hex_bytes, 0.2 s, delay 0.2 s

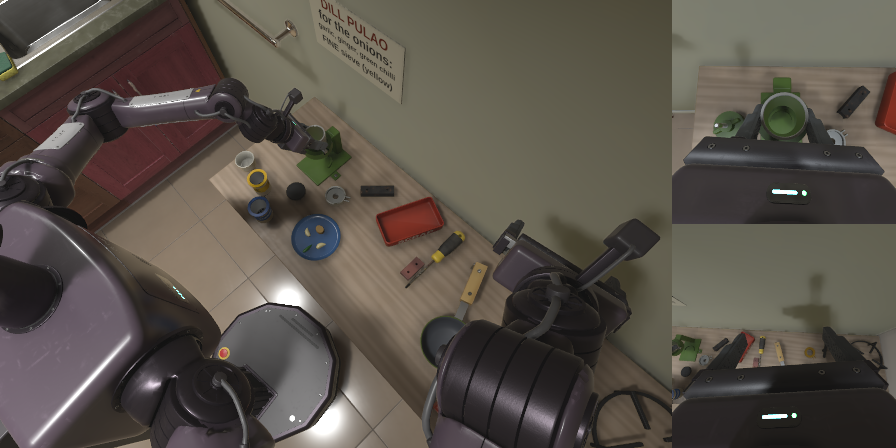R 224 471 141, 46 71 54, 76 0 -65, 110. L -149 824 597, 48 80 35, 60 0 -80, 57. Base. Camera 952, -10 92 39, 99 11 0

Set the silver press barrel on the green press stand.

8008008008008008000008008008008008008004F2800800800
